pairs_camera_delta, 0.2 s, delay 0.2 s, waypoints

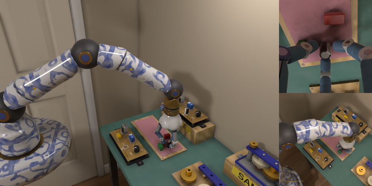R 125 205 907, 1 87 49, 97 11 -22, 27, tips 0 -22 147, 19 11 147, -18 10 147. Base. Camera 658, -2 -87 -49

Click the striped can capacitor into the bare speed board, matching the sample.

position x=+0 y=+0 z=+0 grip=-12 thumb thumb_x=+0 thumb_y=+7 thumb_z=+0 index index_x=-4 index_y=-3 index_z=+0 middle middle_x=+5 middle_y=-3 middle_z=+0 | base forward=+0 left=+0 turn_left=+0.0
